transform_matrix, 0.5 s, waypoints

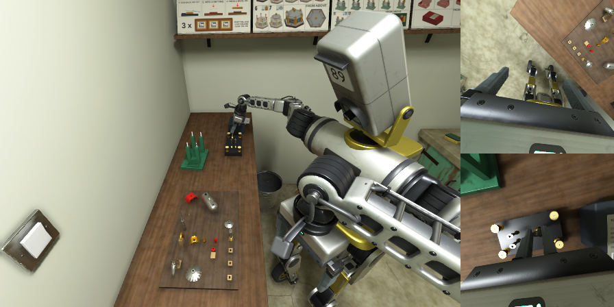R 56 -755 106, 30 -18 -94, -52 -86 0, 19. L 379 140 378, 0 0 -100, 0 -100 0, 110. Base. Camera 596 275 809, -36 -71 -61, -88 47 -3
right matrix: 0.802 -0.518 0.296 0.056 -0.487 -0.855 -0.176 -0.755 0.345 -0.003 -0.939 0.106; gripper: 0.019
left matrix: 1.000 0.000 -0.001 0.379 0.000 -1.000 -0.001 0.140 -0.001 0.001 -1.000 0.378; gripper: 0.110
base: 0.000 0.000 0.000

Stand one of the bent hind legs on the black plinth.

right matrix: 0.805 -0.517 0.289 0.058 -0.483 -0.856 -0.186 -0.754 0.344 0.010 -0.939 0.096; gripper: 0.013
left matrix: 1.000 0.000 0.000 0.379 0.000 -1.000 -0.001 0.140 0.000 0.001 -1.000 0.378
